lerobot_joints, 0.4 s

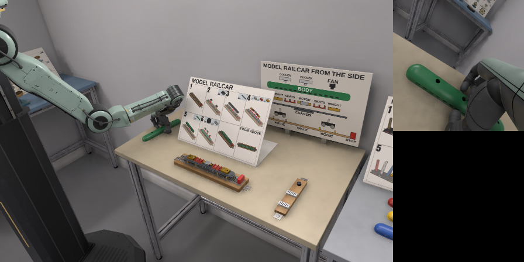R joints -47 27 69 39 -104 -97, 343 455 -1, -3 1 -100, -87 49 3, 28, tips 22 24 129, 22 89 130, 8 53 90, -14 48 79. Torso joints 706. Base. Camera 976 -675 723, -32 80 -51, 95 30 -12
{"j1.pos": -46.6, "j2.pos": 27.2, "j3.pos": 68.7, "j4.pos": 38.7, "j5.pos": -103.6, "j6.pos": -97.2, "grip.pos": 24, "thumb_x.pos": 22.2, "thumb_y.pos": 23.7, "thumb_z.pos": 128.8, "index_x.pos": 22.0, "index_y.pos": 88.7, "index_z.pos": 130.3, "middle_x.pos": 8.0, "middle_y.pos": 52.7, "middle_z.pos": 89.6, "ring_x.pos": -13.7, "ring_y.pos": 48.1, "ring_z.pos": 79.4, "t1.pos": 706.4, "forward.pos": 0.0, "left.pos": 0.0, "turn_left.pos": 0.0}

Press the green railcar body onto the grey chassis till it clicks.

{"j1.pos": -46.7, "j2.pos": 27.4, "j3.pos": 68.2, "j4.pos": 38.5, "j5.pos": -103.6, "j6.pos": -97.8, "grip.pos": 21, "thumb_x.pos": 22.4, "thumb_y.pos": 27.3, "thumb_z.pos": 128.6, "index_x.pos": 22.5, "index_y.pos": 85.2, "index_z.pos": 130.3, "middle_x.pos": 8.0, "middle_y.pos": 52.8, "middle_z.pos": 89.7, "ring_x.pos": -13.7, "ring_y.pos": 48.1, "ring_z.pos": 79.5, "t1.pos": 706.4, "forward.pos": 0.0, "left.pos": 0.0, "turn_left.pos": 0.0}
